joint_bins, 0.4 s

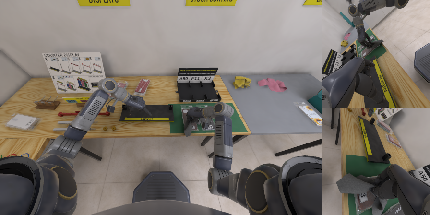R joints 27 14 -16 94 36 -88 -57, 464 -191 34, 1 0 -100, 63 78 0, 0, tips 15 40 125, 23 52 126, 4 51 126, -13 47 121, -28 49 110. L joints 43 49 -63 88 78 -90 -58, 459 124 122, 0 0 -100, 0 100 0, 72, tips 15 12 123, 16 -106 124, 6 -43 74, -10 -40 66, -21 -39 60. Torso joints 603. Base. Head 0 53. Camera 106 1 656, 60 0 -80, 0 -100 0

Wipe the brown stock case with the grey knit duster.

116 161 127 86 134 142 132 1 128 128 128 128 128 128 128 128 128 128 128 128 128 128 128 128 128 128 129 128 128 128 192 128 128 128 128 128 128 128 128 128 128 128 128 128 128 128 128 128 128 128 128 128
